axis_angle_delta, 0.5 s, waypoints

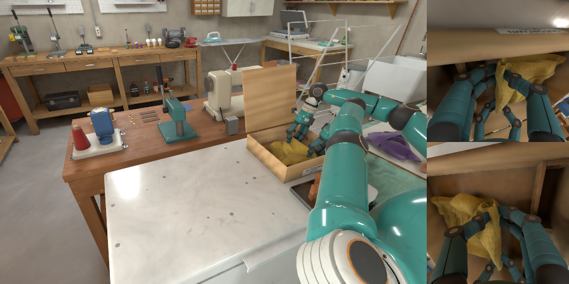R 641 -193 887, 5 31 -95, 1 -95 -31, 8, tips 0 -20 145, 12 5 145, -12 5 145. L 520 -194 887, 24 30 -92, 0 95 31, 6, tips 0 16 145, 12 -7 146, -12 -6 147. Base. Camera -3 492 1424, 77 -35 -53, -42 -91 0

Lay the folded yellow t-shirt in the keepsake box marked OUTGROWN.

right position: 0.0 0.2 1.0; rotation: -1.00 0.02 -0.09 5.4; gripper: 3.5; thumb: 0.0 -0.7 0.1; index: 0.0 2.2 0.1; middle: 0.0 2.1 0.1
left position: 0.0 0.2 0.7; rotation: -0.98 0.07 -0.20 5.5; gripper: 3.5; thumb: 0.0 1.0 0.0; index: 0.0 -1.8 0.0; middle: 0.0 -2.0 0.0
base: 0.0 0.0 0.0
